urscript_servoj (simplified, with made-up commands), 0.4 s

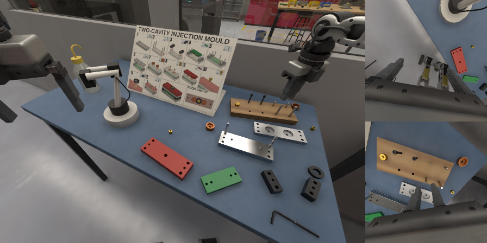R joints 109 54 -115 69 -76 85 -2, 519 -406 956, 0 0 -100, 25 -97 0, 25. L joints 120 62 -95 118 -67 103 -111, 350 250 1071, 0 0 -100, 20 -98 0, 110. Torso joints 378. Base. Camera 121 -5 1253, 70 -5 -71, -6 -100 0
right: servoj([1.8967, 0.9369, -2.0056, 1.2115, -1.3298, 1.4793, -0.0307])
right: rq_move(196)
left: servoj([2.1010, 1.0863, -1.6548, 2.0609, -1.1665, 1.7932, -1.9350])
left: rq_move(0)
set_torso([0.378])
set_base([0.000, 0.000, 0.0000])

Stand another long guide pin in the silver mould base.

right: servoj([1.8378, 0.9296, -2.0117, 1.2087, -1.3440, 1.4277, -0.0345])
set_base([0.000, 0.000, -0.0001])
